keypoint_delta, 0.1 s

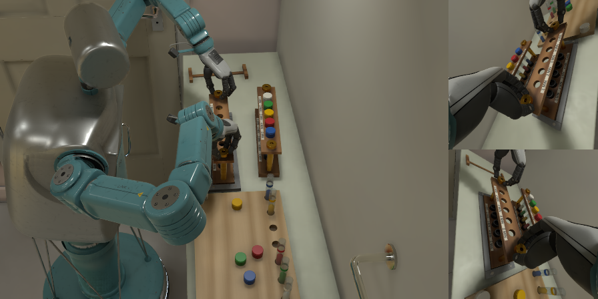R 0 941 911, 0 100 0, 67 0 74, 21, tips 15 30 124, 21 65 125, 4 65 125. L -14 940 1157, 0 100 1, -84 -1 54, 21, tips 16 -29 124, 21 -65 125, 4 -64 125. Base. Camera 1066, 0 72 70, 100 0 0

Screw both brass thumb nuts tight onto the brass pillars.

R501501500504500520497500480t502507498i500493498m500497499 L501500501521501498480500500t498493498i500505499m501502499 B500500500
